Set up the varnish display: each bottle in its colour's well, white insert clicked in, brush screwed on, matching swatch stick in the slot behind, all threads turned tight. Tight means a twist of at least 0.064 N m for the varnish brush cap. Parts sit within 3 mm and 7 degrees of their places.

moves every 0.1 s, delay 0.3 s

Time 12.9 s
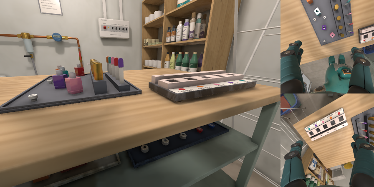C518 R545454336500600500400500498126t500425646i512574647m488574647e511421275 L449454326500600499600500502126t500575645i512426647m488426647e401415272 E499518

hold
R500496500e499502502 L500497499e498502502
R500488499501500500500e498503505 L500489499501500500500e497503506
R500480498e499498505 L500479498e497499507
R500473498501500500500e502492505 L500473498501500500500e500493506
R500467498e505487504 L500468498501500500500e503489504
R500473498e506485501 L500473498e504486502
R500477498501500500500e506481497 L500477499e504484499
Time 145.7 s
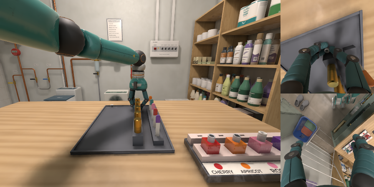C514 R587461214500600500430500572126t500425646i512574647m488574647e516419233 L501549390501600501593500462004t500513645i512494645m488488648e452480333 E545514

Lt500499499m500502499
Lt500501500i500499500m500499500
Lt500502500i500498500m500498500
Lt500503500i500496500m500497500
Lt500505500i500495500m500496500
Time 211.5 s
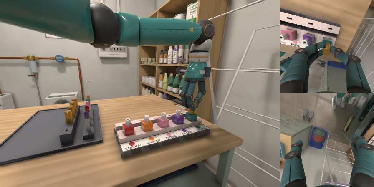C514 R589463215500600500430500571126t500425646i512574647m488574647e518420234 L550533348500600500594500535012t500515645i512486646m488486646e478477328 E545514

L500500499500552500500
L500500499500553500500
L500500499500553500500
L499500499500553500500
L499500500501552500500
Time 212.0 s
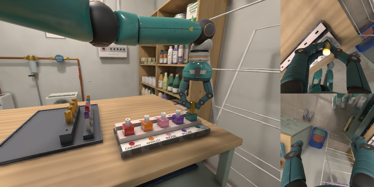C514 R589463215500600500430500571126t500425646i512574647m488574647e518420234 L550534347501600500576499435012t500515645i512486646m488486646e477476328 E545514

L499500500501552500500
L499500500500552501500
L499500500500552501500
L499500500500549500500
L500499500500532500500
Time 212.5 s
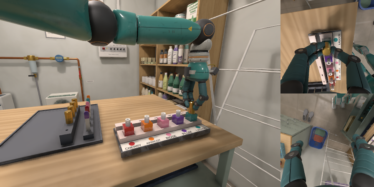C514 R589463215500600500430500571126t500425646i512574647m488574647e518420234 L550534347501600500490500400012t500515645i512486646m488486646e477476328 E545514

Li500516494m500510496
hold
L500499499500501500500
hold
Li500518493m500508497
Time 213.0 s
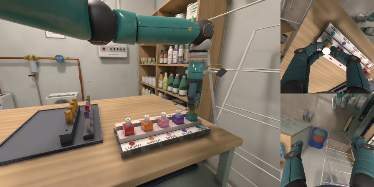C514 R589463215500600500430500571126t500425646i512574647m488574647e518420234 L550534347500600500447500415011t500515645i512485647m488490645e477475328 E545514

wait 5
Lt500491497i500510497m500504499
Lt500500501i500501500m500501500
Lt500502500i500499500m500498500
Lt500502500i500497500m500497500
Lt500503499i500496500m500495500
Lt500507499i500494499m500490500
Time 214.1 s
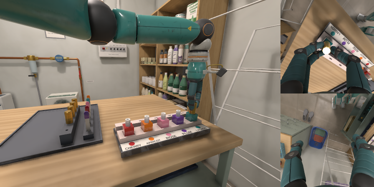C514 R589463215500600500430500571126t500425646i512574647m488574647e518420234 L549533347501600500446500416013t500517646i512483647m488489646e476475328 E545514

Lt500506500m500489500
Lm500492501
Li500499500m500496501
hold
hold
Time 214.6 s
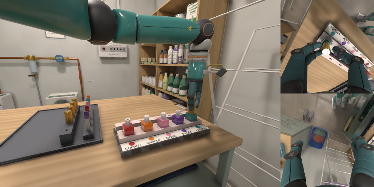C514 R589463215500600500430500571126t500425646i512574647m488574647e518420234 L549533347500600500446500416030t500524645i512477646m488477647e476475328 E545514

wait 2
L500489500
L498477500500498500500t500501500
L492468499500494500500
L482469498500489500500
L469476498500480500500
L457486498499473500500e456497511
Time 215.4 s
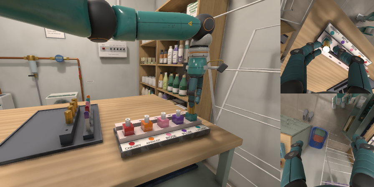C514 R589463215500600500430500571126t500425646i512574647m488574647e518420234 L549527347501600500448500415030t500524645i512477646m488477647e475471329 E545514

L450494498499469500500
L449497497499467500500
L448499496499467500500
L449499497499467500500
L449499497499467501500
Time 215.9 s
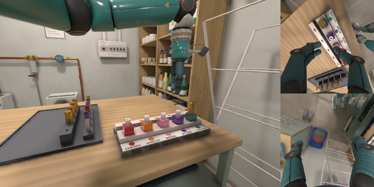C514 R589463215500600500430500571126t500425646i512574647m488574647e518420234 L528518346501600500489500401031t500525645i512477646m488477647e451468334 E545514

L448499497499467501500
L448499497499467500500
L448499497499467500500
L449499497500467501500
L449499497500467501500
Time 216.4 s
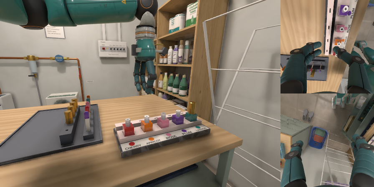C514 R589464215500600500430500571126t500425646i512574647m488574647e518420234 L501518344500600500549500413031t500525645i512477646m488477647e424463330 E545514

L448499497499467500500
L448499497499467500500
L448498497500468500500
L449499497500468501500
L450502497500468501500
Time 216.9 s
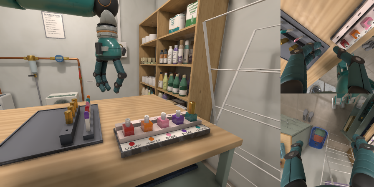C514 R589463215500600500430500571126t500425646i512574647m488574647e518420234 L470517343500600499593500463031t500525645i512477646m488477647e400451316 E545514

L454506497500471500500e482480468
L465514498500478500500
L477521499500486500500
L487523499500492501500
L494521500
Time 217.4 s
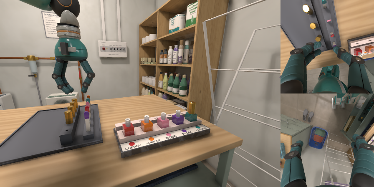C514 R589463215500600500430500571126t500425646i512574647m488574647e518420234 L446520341500600499599500516031t500525645i512477646m488477647e388439299 E545514

L498519500500499500500
L500516500
L500509500
hold
hold
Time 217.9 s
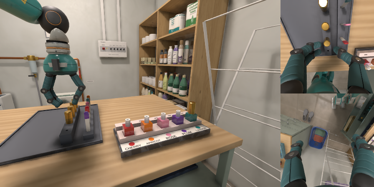C514 R589464215500600500430500571126t500425646i512574647m488574647e518421234 L442530341500600499597501524031t500525645i512477646m488477647e389440300 E545514

L501509500
L501518501
L500520501500501500500
L500516501
L500509500
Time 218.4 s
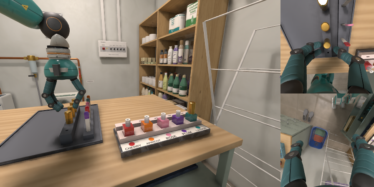C514 R589464215500600500430500571126t500425646i512574647m488574647e518421234 L442534341500600499597500523031t500525645i512477646m488477647e390441302 E545514

hold
hold
Lt500497500i500504500m500504500
Lt500496500i500505500m500505500
Lm500505500
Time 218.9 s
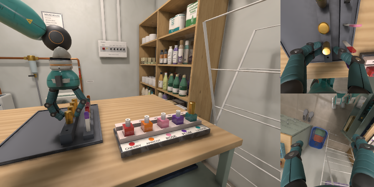C514 R589464215500600500430500571126t500425646i512574647m488574647e518421234 L442540341500600499597500523031t500525645i512477646m488477647e391443304 E545514

Lt500496500i500505500m500505500
Lt500496500i500505500m500505500
Li500505500m500505500
Lt500496501i500505500m500505500
Lt500501500i500502500m500506500
Lt500498499i500502499m500502499
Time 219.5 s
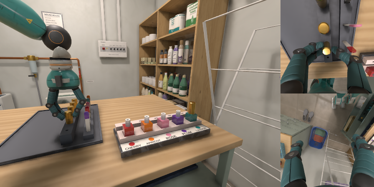C514 R589464215500600500430500571126t500425646i512574647m488574647e518421234 L442540341500600499597500523017t500519645i512484647m488484647e391443304 E545514

Lt500493497i500505498m500505498
Lt500488496i500508497m500507497
Lt500491497i500506498m500506498
L500499499t500491497i500507498m500507497
L500493499
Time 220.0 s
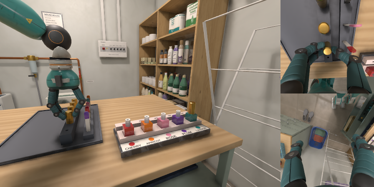C514 R589464215500600500430500571126t500425646i512574647m488574647e518421234 L442540341500600499597500523014t500518645i512486646m488487647e391443304 E545514

L500486500
L500480500
L500478500t500490496i500507497
L500479500m500508497
L501482500i500508497
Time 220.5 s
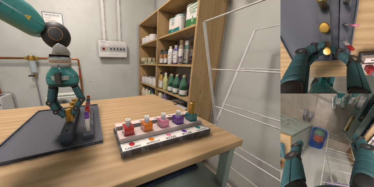C514 R589464215500600500430500571126t500425646i512574647m488574647e518421234 L442536341500600500597500523013t500517645i512486647m488487647e390441301 E545514

L500490500
Lt500490496
L500500500
Lt500489496m500509497
Li500509497
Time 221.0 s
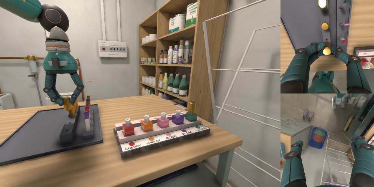C514 R589464215500600500430500571126t500425646i512574647m488574647e518421234 L442527341500600499597500523013t500517645i512487646m488487647e389438299 E545514

hold
hold
L500501501t500488495
Lm500510496
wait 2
L502489500500499500500
L505478500500496500500
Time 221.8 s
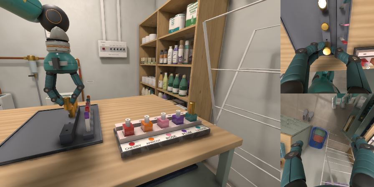C514 R589464215500600500430500571126t500425646i512574647m488574647e518421234 L442528341500600499597500523012t500516645i512487646m488487647e389439299 E545514

L516472500500489499500
L529475500500481499500
L541485501500473500500
L547495502499468500500
L549500501499467499500
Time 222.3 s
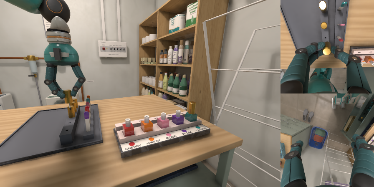C514 R589464215500600500430500571126t500425646i512574647m488574647e518421234 L447519341500600500594500533012t500516645i512487646m488487647e390439300 E545514

L549500501500466499500
L549500500500466500500e533526534
L549501500499466500500e537525531
L550500501499467500500e541522528
L549501501500467500500
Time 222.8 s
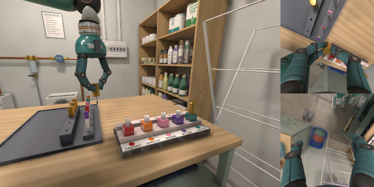C514 R589463215500600500430500571126t500425646i512574647m488574647e518421234 L472516342501600499560501580012t500516645i512487646m488487647e403453319 E545514

L549501501500466500500
L548500501500466499500
L549501500500466500500
L549500500500466500500
L549500501499467500500
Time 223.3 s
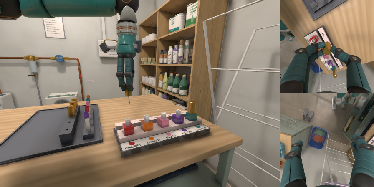C514 R589463215500600500430500571126t500425646i512574647m488574647e518420234 L501515342501600498497502600012t500516645i512487646m488487647e426463331 E545514

L548500501499467500500
L548501501500467500500
L544502501500470500500
L530508500500479500500
L515513500501489500500
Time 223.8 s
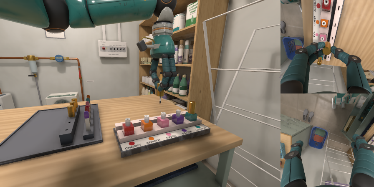C514 R589463215500600500430500571126t500425646i512574647m488574647e518420234 L524515342501600497444503583012t500516645i512487646m488487647e453468334 E545514

L505510500501496499500
L501503500500499499500
hold
L500500500
L500501500
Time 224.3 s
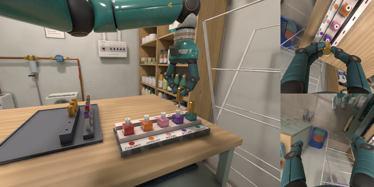C514 R589463215500600500430500571126t500425646i512574647m488574647e518420234 L536519342501600498424502565012t500516645i512487646m488487647e461470333 E545514

L499504500
L499508500
L499510500
L500509500
L500505500
hold
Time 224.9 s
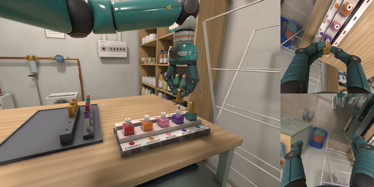C514 R589463215500600500430500571126t500425646i512574647m488574647e518420234 L535522342501600497424502565012t500516645i512487646m488487647e461471333 E545514

hold
L500507500
L500514500
L500517499
L500516500501500500500
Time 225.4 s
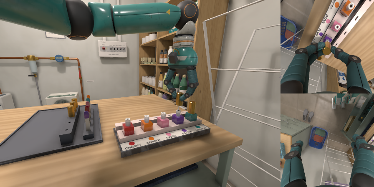C514 R589463215500600500430500571126t500425646i512574647m488574647e518420234 L535524342501600497424503565012t500516645i512487646m488487647e461472333 E545514

L500513500
L500511500500504500500
L500505500500523500500t500489496i500510496
L500502501500542500500
L501501500500552501500
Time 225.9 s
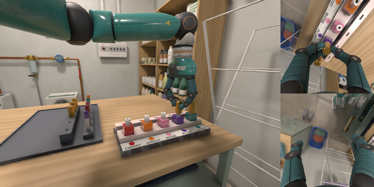C514 R589463215500600500430500571126t500425646i512574647m488574647e518420234 L535532342501600498426502567012t500516645i512487647m488487647e460476333 E545514

L501501500500555501500
L501501500500555500500
L501501500500555500500
L501501500500555500500
L501501499500555500500
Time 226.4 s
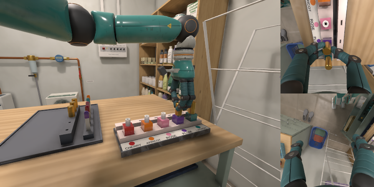C514 R589463215500600500430500571126t500425646i512574647m488574647e518420234 L536532343499600498506502600012t500517645i512487646m488487646e462476333 E545514

L501501499501555500500
L501501499501555500500
L500501499500555501500
L500501499500555501500
L501501499500555500500
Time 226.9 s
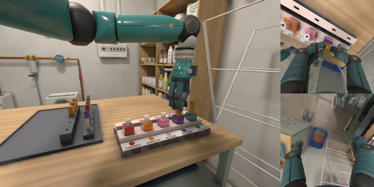C514 R589463215500600500430500571126t500425646i512574647m488574647e518420234 L536532342499600500582501557012t500516645i512487646m488487646e462475333 E545514

L500501499500554500500
L500501499500555500500
L500501499500555500500
L500501500500554500500
L500501500500554500500
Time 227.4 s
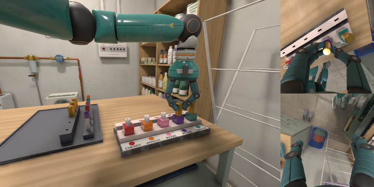C514 R589463215500600500430500571126t500425646i512574647m488574647e518420234 L536533342499600501587502451012t500516645i512487646m488487646e462475333 E545514

L500501499500555500500
L500501499500555500500
L499501500500555500500
L499501500500555500500
L500501500500554500500
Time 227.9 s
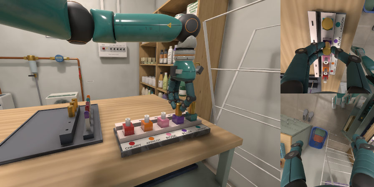C514 R589463215500600500430500571126t500425646i512574647m488574647e518420234 L536533342501600502506502400012t500516645i512487646m488487646e461474333 E545514

L500501500500555500500
L500501500500555500500
L499501500500551501500t500491497i500507497m500507497
L499501500500531502500t500497499i500502499m500502499
Lt500501500i500499500m500499500
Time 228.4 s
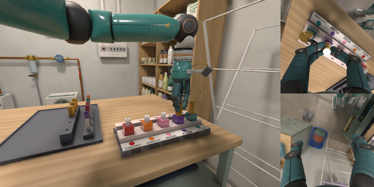C514 R589463215500600500430500571126t500425646i512574647m488574647e518420234 L536533342502600500419502442012t500516645i512487646m488487646e460474333 E545514

L500501500500499501500t500502500i500498500m500498500
L500501500500495501500t500504500i500497500m500497500
L500501500500489501500t500504500i500496500m500496500
L500500499500481500500t500505500i500493500m500492500
L500500499500466499500t500502500i500495500m500494500
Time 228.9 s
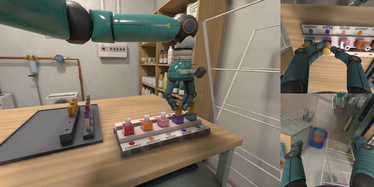C514 R589463215500600500430500571126t500425646i512574647m488574647e518420234 L535533342500600500407500464016t500518645i512485646m488485647e461474333 E545514

L500500500500452499500m500496500e500497499
L501500500500445500500m500499500
L502499499500448500500
L501502499500467500500t500501500
L500500501500488500500
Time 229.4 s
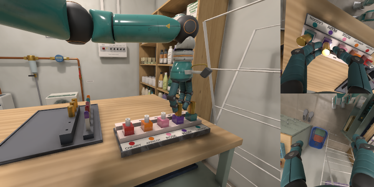C514 R589463215500600500430500571126t500425646i512574647m488574647e518420234 L535533342500600500442500418027t500523645i512478646m488478647e461473333 E545514

hold
hold
L500500500500477500500
L501500500500454499500
L501500500500446499500
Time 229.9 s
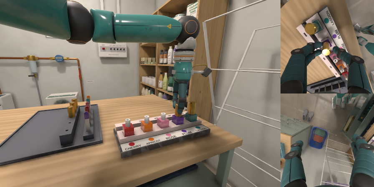C514 R589464215500600500430500571126t500425646i512574647m488574647e518421234 L536533342500600500479500402028t500523645i512478646m488478647e461474333 E545514

L501500500500445500500
L501501500500444500500
L501501501500444500500
L500500501500444500500
L500500501500444499500
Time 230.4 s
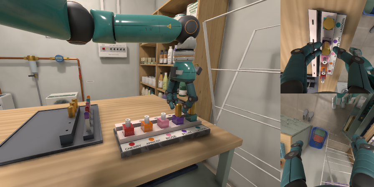C514 R589464215500600500430500571126t500425646i512574647m488574647e518421234 L536533342500600500567500425028t500523645i512478646m488478647e462475332 E545514

L500500501500445499500
L500500501500445500500
L500500501500444500500e501497500
L500500501500444500500t500497500i500504500m500504500
L499500501500444499500t500496500i500505500m500505500
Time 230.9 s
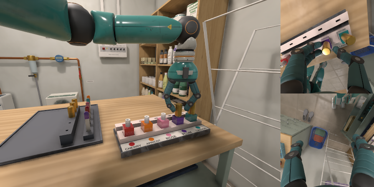C514 R589464215500600500430500571126t500425646i512574647m488574647e518421234 L536533342500600500600500508028t500523645i512478646m488478647e462476332 E545514

L499500500500447499500m500505500
L499500500499464500500t500496500i500505500m500505500
L500500500499483500500t500496500i500505500m500505500
L500500500500495500500i500505500m500505500
L500500500t500501500i500500499m500505500
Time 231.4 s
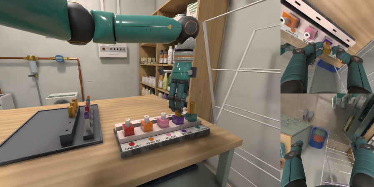C514 R589464215500600500430500571126t500425646i512574647m488574647e518421234 L536533343500600500545500589019t500519645i512483646m488483647e461475333 E545514

L500500500500502500500t500499500i500501500m500501500
L501500500500507500500t500494498i500504498m500503498
L501501500500524500500t500490497i500508498m500505498
L501501500500542500500m500506497
L501500499500552500500m500506498
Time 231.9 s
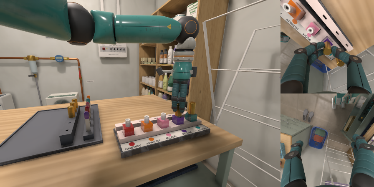C514 R589464215500600500430500571126t500425646i512574647m488574647e518421234 L536533343500600500545500590015t500518645i512485647m488486647e461475333 E545514

L501500499500554500500t500491496i500508497m500507497
L500500499501555500500t500490496i500509497m500508497
L500500499501554500500t500489496i500510497m500509497
L500500499500554501500t500488495i500510496
L500500499500553501500
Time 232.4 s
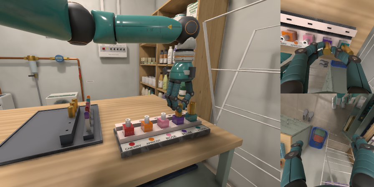C514 R589464215500600500430500571126t500425646i512574647m488574647e518421234 L536534342500600499595500531013t500517645i512486646m488487646e462475333 E545514

L500500499500553500500
L500500499500554500500
L499500499500554500500
L499500499500554500500
L499500500500554500500
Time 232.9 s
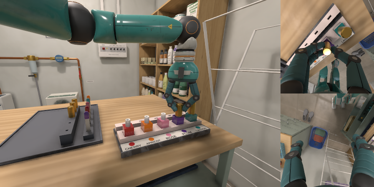C514 R589464215500600500430500571126t500425646i512574647m488574647e518421234 L536534342500600500571500430012t500516645i512486646m488487646e462475333 E545514

L499500500500554500500
L499500500500554500500
L499500500500554500500
L499500500500554501500
L499500500500554501500
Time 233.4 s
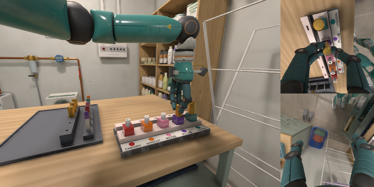C514 R589464215500600500430500571126t500425646i512574647m488574647e518421234 L536534342500600500480500402012t500516645i512486646m488487646e461475333 E545514

L500500500500554500500
L500500501500550500500
L500500501500532500500
L500500500500512500500
hold
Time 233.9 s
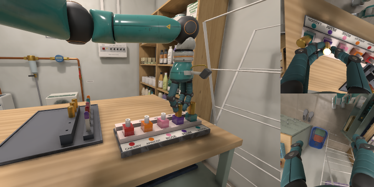C514 R589464215500600500430500571126t500425646i512574647m488574647e518421234 L535534342500600500411500454012t500516645i512486646m488487646e460475333 E545514

hold
L500500500500499500500t500491497i500507498m500507498
L500500500500498500500t500497499i500503499m500502499
L500500500500497500500t500501500i500499500m500499500
L500500500500495500500t500502500i500498500m500498500
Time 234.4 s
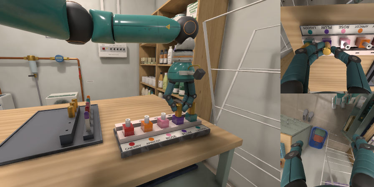C514 R589464215500600500430500571126t500425646i512574647m488574647e518421234 L535534342500600500404500471012t500516645i512486646m488487646e460475333 E545514

L500500500500489500500t500503500i500497500m500497500
L500500499500481500500t500504500i500496500m500496500
L500500499500467500500t500505500i500494500m500492500
L500500499500454500500t500503500m500494500
L501500500499448500500
